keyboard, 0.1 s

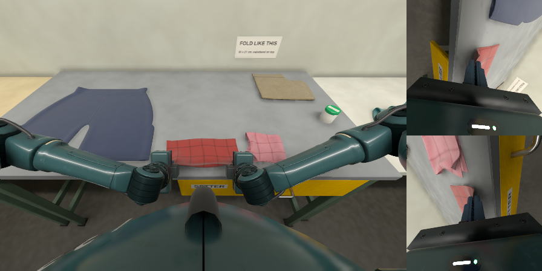R 111 468 287, 0 72 69, 0 69 -72, 3. L -112 462 283, 3 73 68, -1 -68 73, 2. Base. Head 0 48. Camera 1332, 0 74 67, 100 0 0

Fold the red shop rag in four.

R> z3 L> z2
